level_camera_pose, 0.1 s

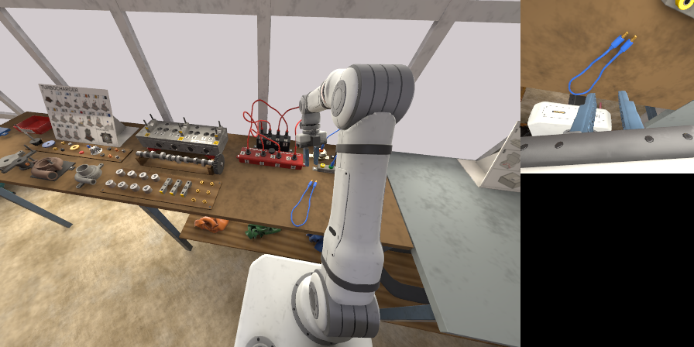R 211 519 495, 12 87 -48, 97 1 25, 29. Base. Head 10 50. Camera 672, 0 77 64, 100 0 0
R553630374512587452597501525029 B500500500 E500500

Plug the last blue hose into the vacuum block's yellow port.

R553634370533580450583500556029
